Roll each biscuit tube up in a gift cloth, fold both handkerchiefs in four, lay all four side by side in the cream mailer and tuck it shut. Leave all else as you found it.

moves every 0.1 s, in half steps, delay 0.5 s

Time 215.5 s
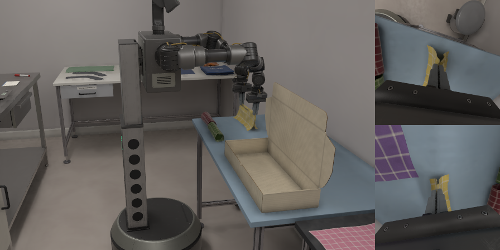C520 R592664767498600509402500478002e570569710 L580664820502600493597500522002e535570858

R434496489499516503500 L464494492499516503500
R434496489499516503500e503496486 L463494490499516503500
R434496489500514504500 L464496492501514502500
R434494489500514504500 L464496492499514503500
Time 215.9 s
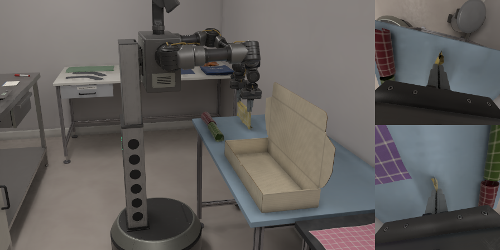C520 R581660765498599510401499486002e571567704 L574661818500600493599501514002e533567861

R435494491499514503500 L463494490500516504500
R437496490501516502500 L463494490502516504500e498486501
R436496493501514502500 L463494490501514502500
R440496491499514503500 L466494491501514502500
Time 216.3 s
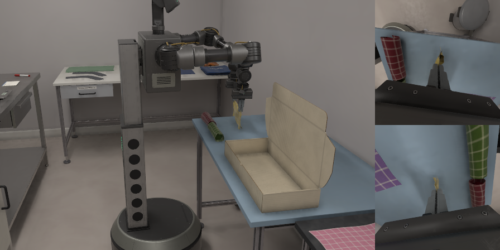C520 R570660764498599510400498496002e571567701 L568660817498600493600503504002e532567863

R451496493499510503500 L473494492499512503500
R465498495501508502500 L481498495499508503500
R484498498501504502500 L490500498
hold
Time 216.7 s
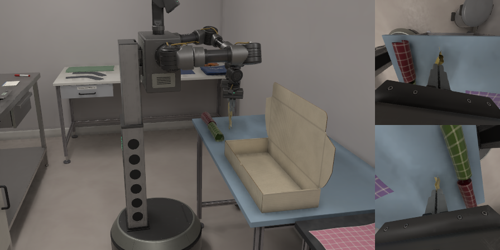C520 R555659762497599511400496508002e571569699 L559659815495600494600504493002e531564865

hold
R500500500
hold
hold
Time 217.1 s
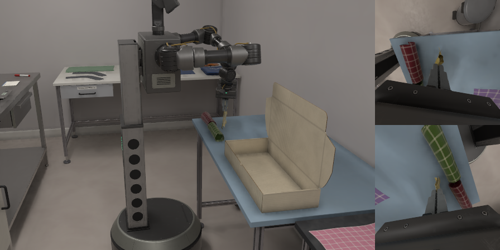C520 R548658761497599511401496513002e571569700 L555658814494600493599505487002e530564865

hold
hold
R504502498 L504502498
R510506498501500502500 L510506498501500502500
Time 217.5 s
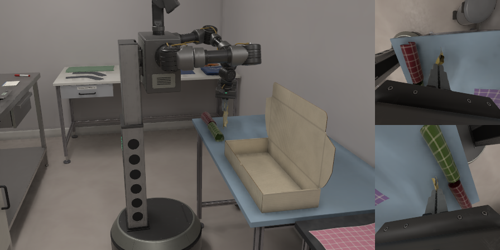C520 R548658761496599511401495513002e571569700 L555658814493600493599506487002e530564865

R516512497 L516512497
R523516497500500504500e503508488 L523516497502500504500
R527520497500500504500e500508491 L527520497500502504500
R529524496500500504500 L529524496500500504500
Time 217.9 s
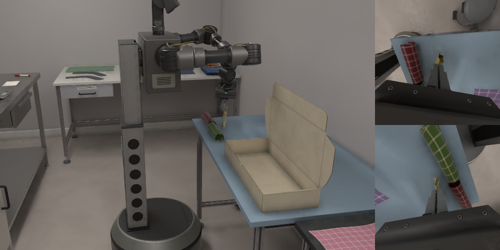C520 R548658761496599511401495513002e571569700 L555658814493600493599506487002e530564865

R531528495502502504500 L529528496501500502500
R533530495 L531532495501500502500
R533532495501500502500 L533532496501500502500
R531534495 L533534496501500502500
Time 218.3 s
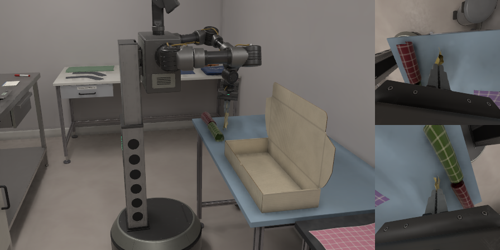C520 R552661760494599511401493513002e572571698 L559661813491599494599508487002e532565863

R533534496501500502500 L533534496501500502500
R533534496501500502500 L533534496501500502500
R533534495501500502500 L533532495501500502500
R533532495501500502500 L533532495
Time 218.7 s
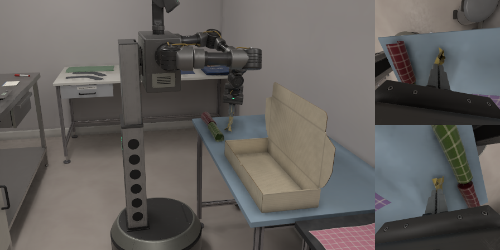C520 R559667759492599512401490514002e572575695 L566668812488599494599511487002e536570855

R533534495 L533534495501500502500
R533534496501500502500 L533534496
R533534496501500502500 L533534496501500502500
R533532496499500503500 L533534496501500502500
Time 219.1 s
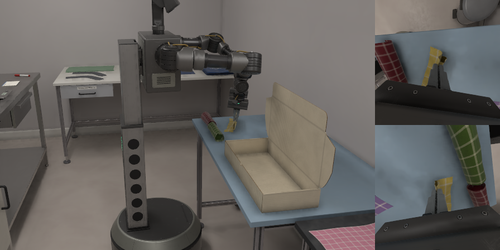C520 R565674758490599512402488513002e571580695 L573674811487599494598512487002e539576848

R533532495499500503500 L531534495501500502500
R529530496 L529532496501500502500
R523524497 L524526496
R517516499 L518516497
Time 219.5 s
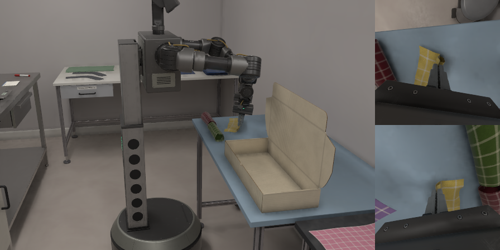C520 R571680758488599512402487513002e571583695 L578680811485599495598514487002e541580840

R510508498501502502500 L510508498
hold
R500500500500500500500
R498500501
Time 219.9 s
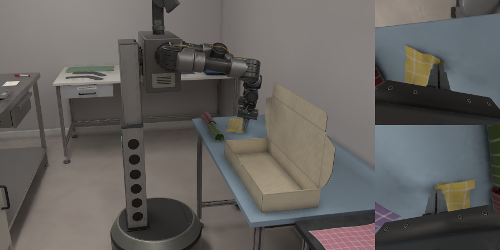C520 R577687757487598512402485513002e570587697 L585687810483598495598516487002e542587828

hold
R496496500 L496496502
R492488501e502486495 L490488502
R484478503499500498500e504480494 L484478503
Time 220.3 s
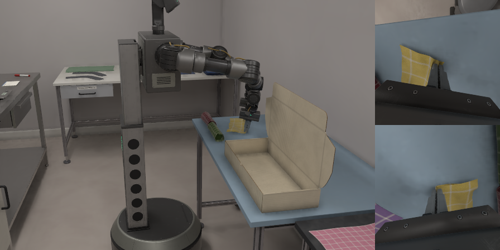C520 R579688756486598512402484514002e570589698 L586689809484599495598516487002e542591821

R475466502e505474491 L476466504499500498500
R470458502500500496500 L470456506498500496500
R468456503 L467454505498500496500
R467456504500500496500 L467454504498500496500
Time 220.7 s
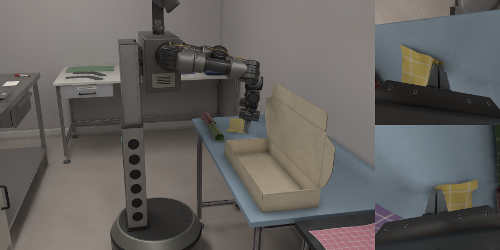C520 R579688756486598512402485513002e570589698 L586688810484599495598515487002e542591822

R467456504 L467454504
R467456504499500498500 L466456506499500498500
R465458504499500498500 L466458506
R460460504 L461460506
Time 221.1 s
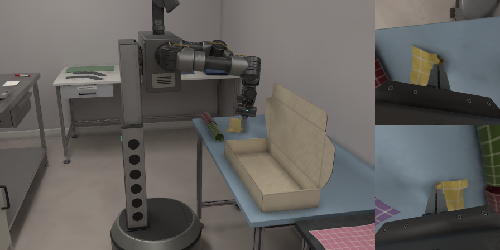C520 R574681757489599512402487513002e571584696 L581681810486599495598513487002e542584834

R459462505 L459462505500500500500
R459464505 L457464506e484470538
R459464505 L459462505e485468535
R459462505 L459462505
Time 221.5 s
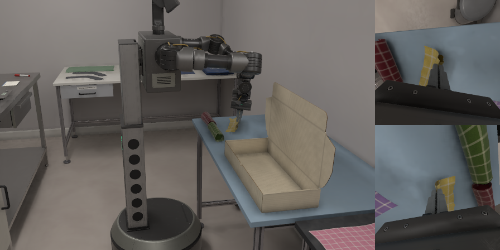C520 R567672758491599512401489513002e572579694 L575672811488599494599511487002e539576846

R457462506 L459462505
R457464506e498470516 L457464506e483470527
R459464505 L459464507e485458520
R464468503 L465468504e486456517
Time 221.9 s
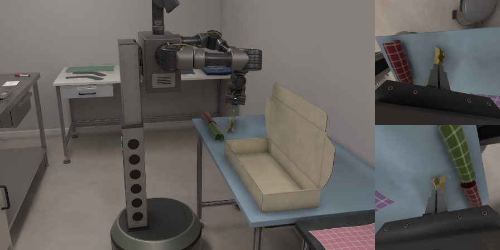C520 R559665759492599512401490513002e572575694 L566665813489599494599510487002e536571855

R473476503 L471476504
R483486501 L484484503
hold
hold
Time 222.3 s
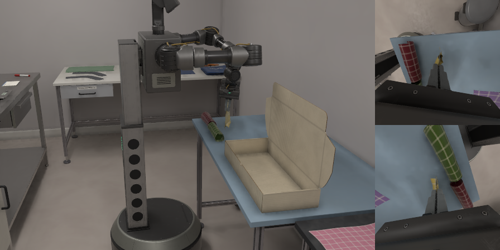C520 R551657760492599512401490513002e572570696 L558657814489599494599510487002e533565861

hold
hold
hold
hold
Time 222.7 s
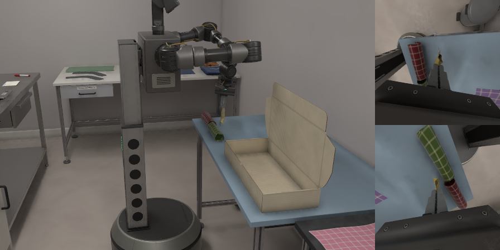C520 R546653761492599512401490513002e571566698 L553653814488599494599511487002e530559864

hold
hold
hold
hold
hold
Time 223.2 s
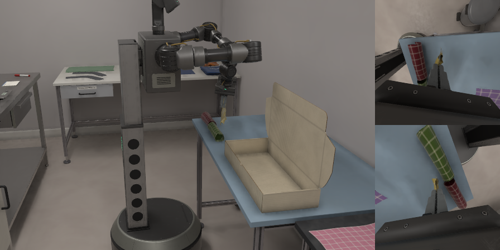C520 R546653761491599512401490513002e571566698 L553653814488599494599511487002e530559864

hold
hold
hold
hold
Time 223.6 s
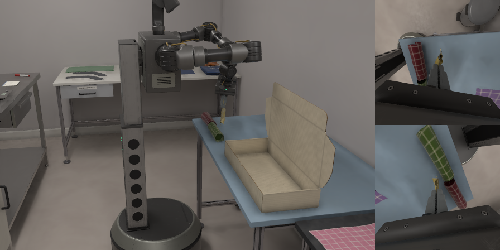C520 R546653761491599512401490513002e571566698 L553653814488599494599511487002e530559864

hold
hold
hold
R502506499 L502508499
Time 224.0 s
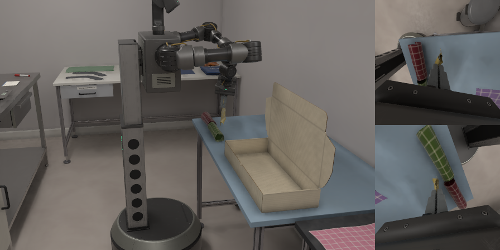C520 R546653761491599512401490513002e571566698 L553653814488599494599511487002e530559864

R506516499 L504516498
R510526498 L508526499
R513532499 L513532499
R516532497 L516532497
R521528498 L521526498
R524522496 L524522496
R526520495 L526520495
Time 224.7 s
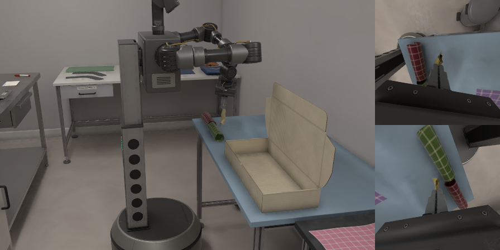C520 R546655761491599512401490513002e571567698 L554655814488599494599511487002e531560864

R528522494 L529524496
R529526496 L529528496
R532530497501500502500 L532530497500500500500
R533532496 L533532496501500502500
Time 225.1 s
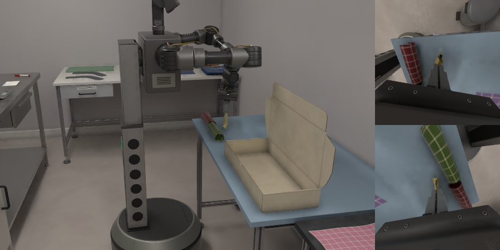C520 R550661760491599512401490513002e572571697 L557661814488599494598511487002e532564862

R534532494 L533532496
R534534494501500502500 L533532495
R534534494 L533534495501500502500
R533532495499500503500 L533534496
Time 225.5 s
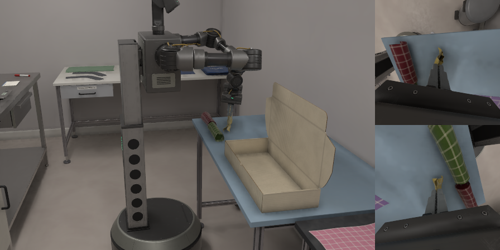C520 R556666759491599512401489513002e572575696 L563666813488599494598511487002e535568857

R533532496e498512505 L535534496
R533532496e498512505 L533534496
R533534496500500500500e497516508 L533532496501500502500
R533534496501502502500 L532532497
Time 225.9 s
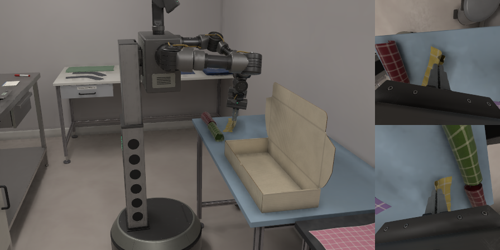C520 R564673758489599512402487513002e572580694 L571674812486599495598513487002e538574849

R534534494 L533532495501500502500
R533532495501500502500 L531536495
R527526497 L529528496
R521520498 L523520497
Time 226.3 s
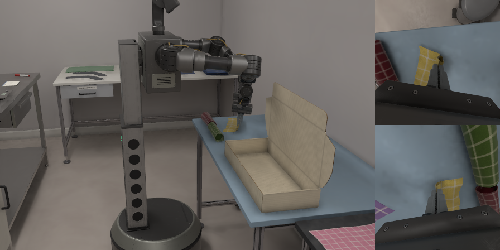C520 R570679758488599512402486513002e571582695 L577680811485599494598514487002e540579842

R510510498 L513510499500500500500
R504502498500500500500
R500500500
hold
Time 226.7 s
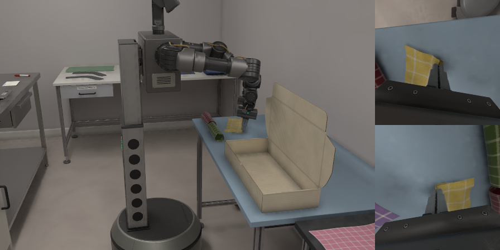C520 R577687757486598512402485513002e570587697 L584687810483598495598516487002e542587827

hold
hold
hold
R502498499500500496510 L502498499501500497510
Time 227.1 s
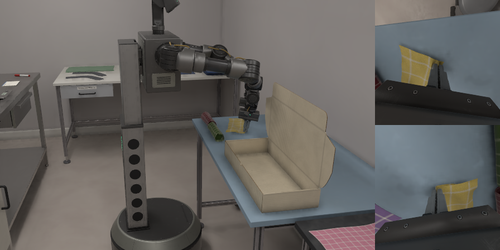C520 R578688756486598512402485513002e570588698 L586688810483598495598516487002e542590824

R506494499499500492520 L504496500501500493520
R504488500497500484500 L504492500499500483500
R500484500497500477522 L502486499497500477508
R498484501497500477500 L498482501496500476500
R496488502498500481500 L496484500496500480500
R497494499
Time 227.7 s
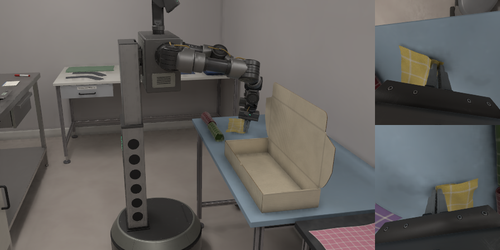C520 R579688756488599512402486513002e570588698 L586688810485599495598515487013e542589824

R499498498500500496500 L501498497498500496500
L502500499
hold
hold
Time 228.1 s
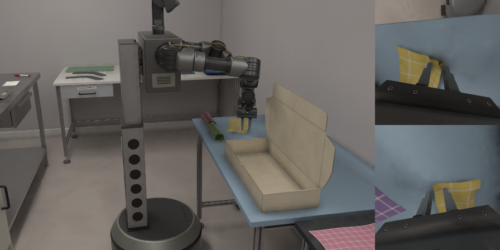C520 R579685756502599510401500513028e571586697 L586686810499600493599500487028e541585838

L498500501
hold
R500500500
hold
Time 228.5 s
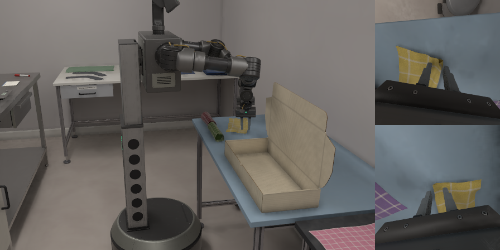C520 R579685756505599510401504513028e571585696 L586685810502600492599497487028e540584843

hold
R499506503496500491500 L500506500500500491500
R499512503495500483500 L499510498498500481500
R499516503494500481500 L499514498498500479500
R499514503497500482500 L499512498497500482500
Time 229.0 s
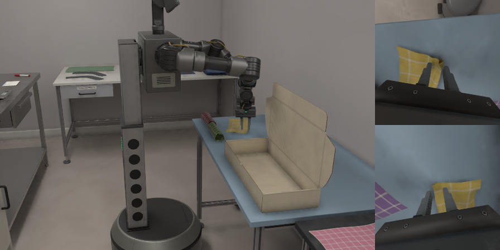C520 R579685756505599510401504513028e571585696 L586685810502600492599497487028e540584843

R501512502 L501512497
R504510498e500498509 L502510499
R506506499e500498509 L506506498
R506502499 L506504498
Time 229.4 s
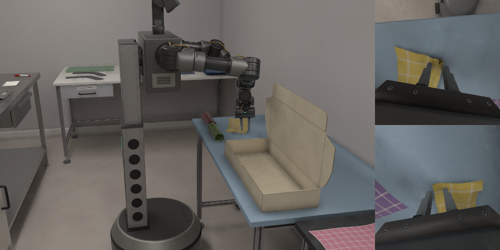C520 R579686757511599508401509513028e570586699 L586686809508599492599491487028e538584846

R506502499 L508502499
R510502498 L508502499
R512502497 L510502498
R512502497 L511502500
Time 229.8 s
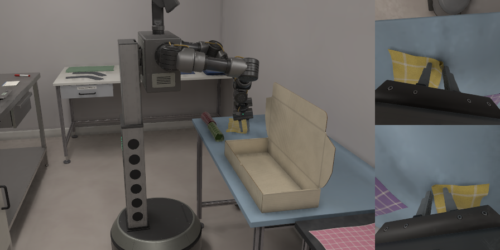C520 R579688757518598507402517513028e570587701 L586688809516598491598483487028e537587850

R508502499 L511502500
R506502499 L508502499
R504502500
hold
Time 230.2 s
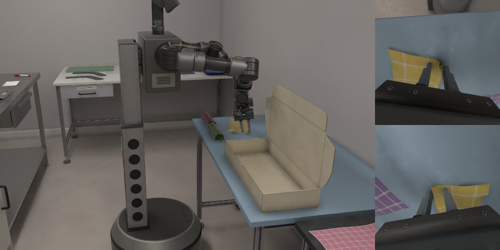C520 R580689757518598507402517513028e570587701 L588689809516598491598483487028e537587849

hold
R502502499
hold
R502498499 L502500499
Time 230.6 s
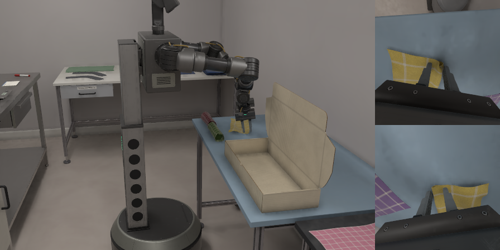C520 R582689757518598507402517513028e570587701 L589689809516598491598483487028e538587847

R500494500499502503500 L502496499501500502500
R500486500500500504500 L502488499500500504500
R501478502501500508500 L500478500501500508500
R503476501502496510504 L493476499500496509503
R510478502501488508500 L485480496500488509500e503482497
R516486506502478506506 L477486497499480507505
